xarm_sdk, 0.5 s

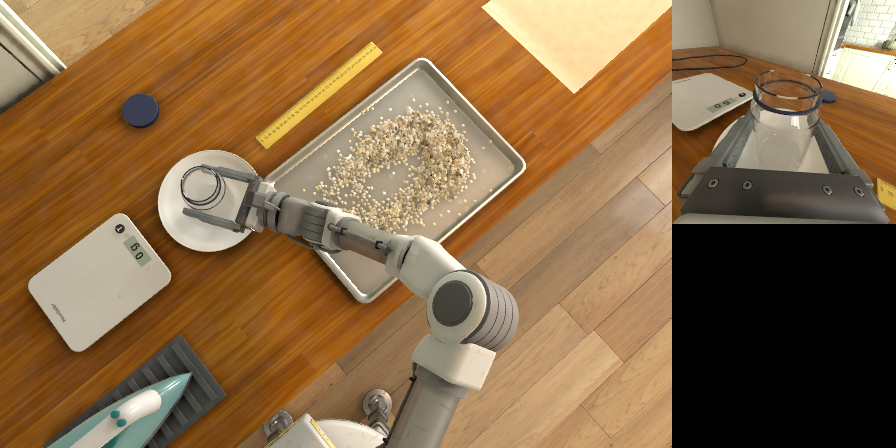R 181 590 69, -51 82 -24, 85 53 0, 75. Camera 192 212 1062, 14 17 -98, 77 -64 0
arm.set_servo_cartesian([180.6, 589.8, 69.1, 179.2, -75.9, 122.6])
arm.set_gripper_position(794)

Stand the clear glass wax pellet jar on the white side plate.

arm.set_servo_cartesian([181.9, 587.4, 70.2, 178.9, -75.9, 123.0])
arm.set_gripper_position(850)
